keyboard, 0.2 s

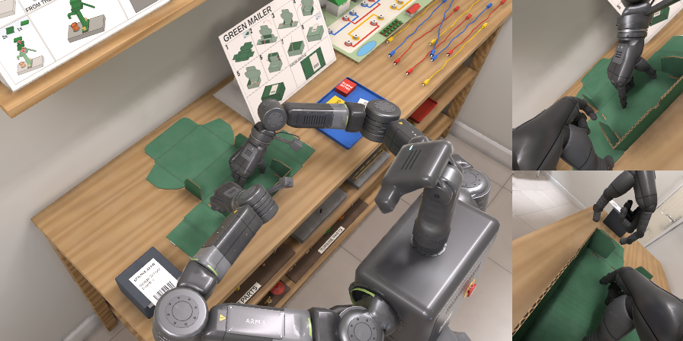R 0 1185 826, -1 100 1, -66 0 -75, 72, tips 15 -13 122, 15 104 124, 6 43 74, -9 40 66, -21 39 60. L -39 1113 690, -4 100 5, 61 7 -79, 44, tips 15 -6 122, 15 -85 120, 7 -44 74, -10 -40 66, -21 -39 59. Base. Camera 2018, 1 81 59, 100 -2 0

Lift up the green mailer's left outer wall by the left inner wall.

R> x15 L> a14 f6 s8 e8 x13 thumb 1 -8 -11 index 1 6 -7
